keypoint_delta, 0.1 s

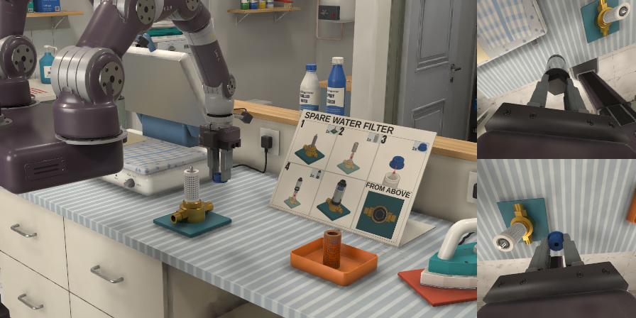R -45 478 1546, 0 100 0, 79 0 -62, 28. L -338 307 1747, 1 100 0, 23 0 -97, 32. Base. Camera 641, 0 27 96, 100 0 0

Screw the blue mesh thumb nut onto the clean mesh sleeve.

R487484513507500492493500507 L500500500492499531507499469 B500500500
